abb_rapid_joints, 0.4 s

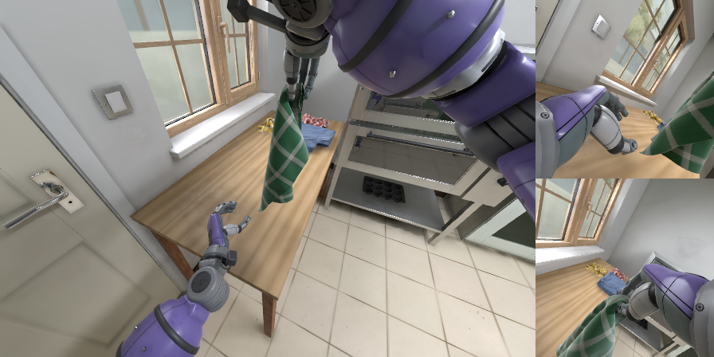R joints 118 24 -66 101 45 -107 77, 567 -55 1266, 31 1 -95, 91 -28 30, 0, tips 18 40 123, 26 54 126, 5 55 126, -13 49 122. L joints 16 21 -32 113 -59 -39 140, 506 88 936, 78 -55 -30, -62 -74 -28, 46, tips 15 -16 124, 21 -78 125, 4 -78 125, -12 -79 122. Torso joints 474. Base. Head 0 40. Camera 150 0 1373, 77 0 -64, 0 -100 0
T_ROB_R: MoveAbsJ [117.6,23.7,-65.6,101.2,44.6,-106.6,77.2], vmax, fine, tool0;
T_ROB_R: g_MoveTo 0.0;
T_ROB_R: Set_thumb [17.6,40.4,123.4];
T_ROB_R: Set_index [25.8,54.1,125.5];
T_ROB_R: Set_middle [4.6,54.7,125.6];
T_ROB_R: Set_ring [-12.8,48.5,122.0];
T_ROB_L: MoveAbsJ [16.4,21.3,-32.1,112.5,-58.6,-38.9,139.7], vmax, fine, tool0;
T_ROB_L: g_MoveTo 46.4;
T_ROB_L: Set_thumb [15.0,-16.2,124.4];
T_ROB_L: Set_index [21.1,-77.6,125.3];
T_ROB_L: Set_middle [4.0,-77.6,125.3];
T_ROB_L: Set_ring [-12.3,-78.8,121.9];
Set_torso [474.3];
Set_base [0.0,0.0,0.0];
Set_head [0.1,40.0];

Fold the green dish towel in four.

T_ROB_R: Set_thumb [18.6,67.0,110.7];
T_ROB_R: Set_index [19.7,36.8,117.5];
T_ROB_R: Set_middle [4.7,45.1,120.7];
T_ROB_L: MoveAbsJ [17.2,10.3,-39.6,104.8,-79.4,-52.3,146.1], vmax, fine, tool0;
T_ROB_L: g_MoveTo 46.6;
T_ROB_L: Set_thumb [15.1,-15.9,124.4];
T_ROB_L: Set_index [21.1,-77.2,125.6];
T_ROB_L: Set_middle [4.0,-78.2,125.5];
T_ROB_L: Set_ring [-12.3,-79.4,121.9];
Set_base [-0.1,-0.1,0.0];
Set_head [0.1,39.9];
